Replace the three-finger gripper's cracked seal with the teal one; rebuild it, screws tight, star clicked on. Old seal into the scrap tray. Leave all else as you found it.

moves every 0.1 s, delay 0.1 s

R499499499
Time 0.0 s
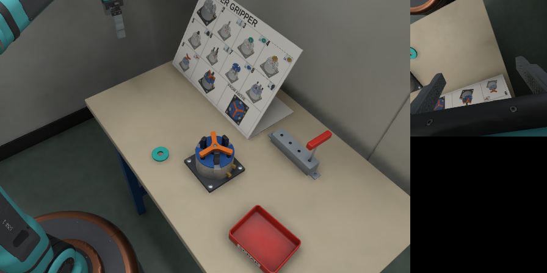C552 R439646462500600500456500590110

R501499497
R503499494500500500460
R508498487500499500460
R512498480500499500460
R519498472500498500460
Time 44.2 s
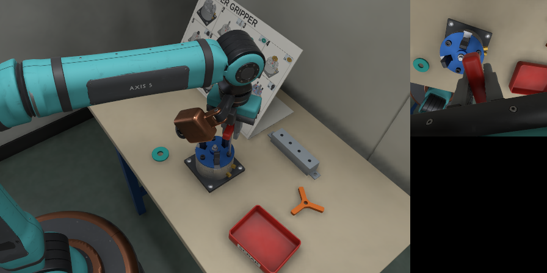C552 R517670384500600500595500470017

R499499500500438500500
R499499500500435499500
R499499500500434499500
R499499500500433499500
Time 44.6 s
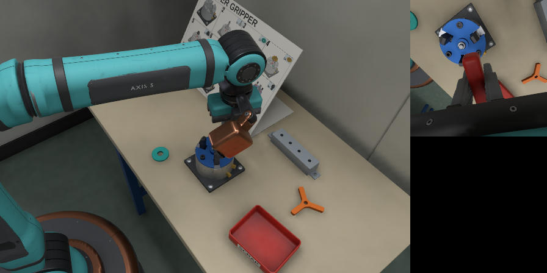C552 R517670384500600500589500545017

R499499500500433499500
R499499500500433499500
R499499500500433499500
R499499499500433499500
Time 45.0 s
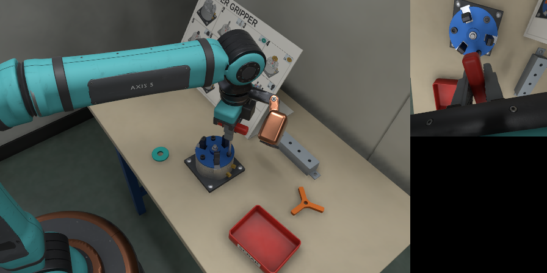C552 R517670384500600500528501596017

R500499499500433500500
R500499499501433500500
R500499500500433500500
R499499500500434499500
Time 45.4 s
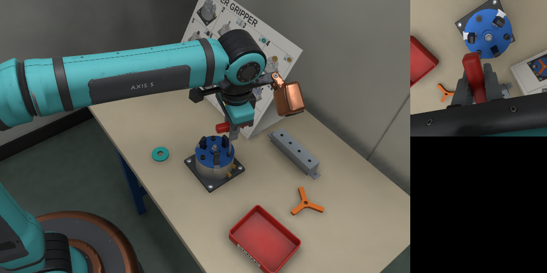C552 R517669384499600500449500586017

R499499500500434499500
R499499500501433500500
R499499500501433500500
R499499500501433500500
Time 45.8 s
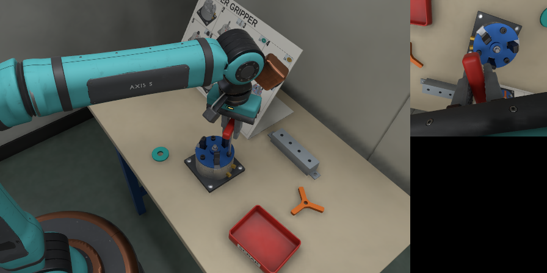C552 R517669384500600499402500522017

R499499500501433500500
R499499500500433500500
R500499500500433500500
R499499500500434500500
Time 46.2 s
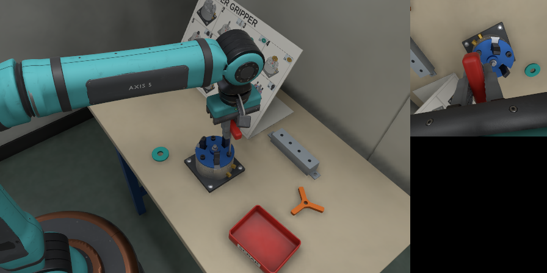C552 R517669384501600500417500443017

R500499500500434500500
R499499500500433500500
R499499500499435500500
R499499500499454500500
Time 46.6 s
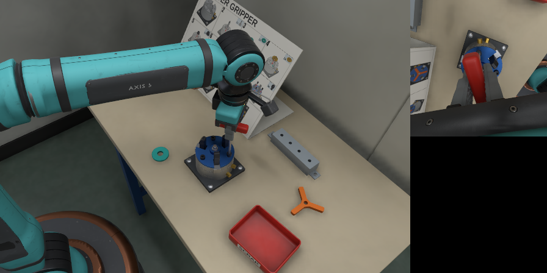C552 R517669384501600500484501401017

R499498500500481500500
R499496499500503500500
R499493499500513500500
R499493499500511500500
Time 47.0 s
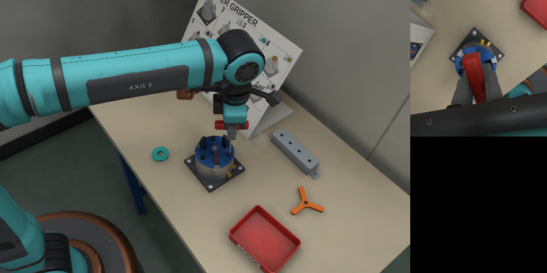C552 R517669384501600500496500400017

hold
hold
R499499500
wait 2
R499493500500501500500
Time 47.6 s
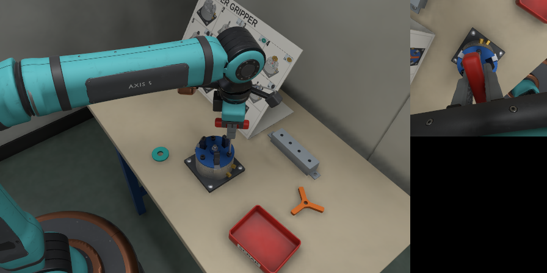C552 R517668384500600500490500400017

R499486500
R498476500500508500500
R497469499500517500500
R495473499500533500500
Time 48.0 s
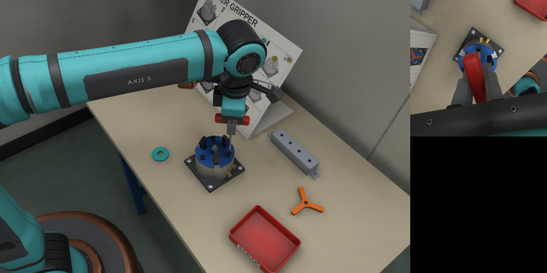C552 R516661384500600500482500402017

R493483499500547500500
R492493499500558500500
R492497499501563500500
R492498499501565500500
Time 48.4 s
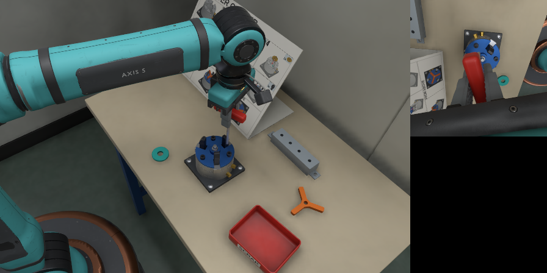C552 R514657384500600500427500432017

R491499499501565500500
R491499499500566500500
R490499499500566500500
R491498499500566499500
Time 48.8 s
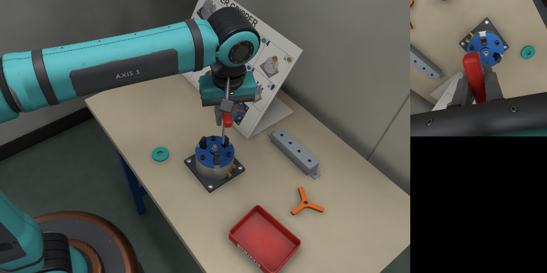C552 R512657383499600500400499506017

R491498499500566499500
R491498499500566500500
R491499499500566500500
R491499499500566500500
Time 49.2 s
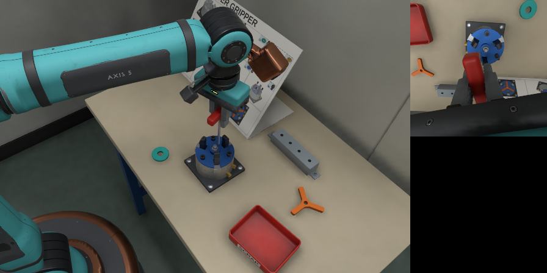C552 R509657383500600501435499576017

R491499499499566500500
R491499499499566500500
R491499499500566500500
R491499499500566500500
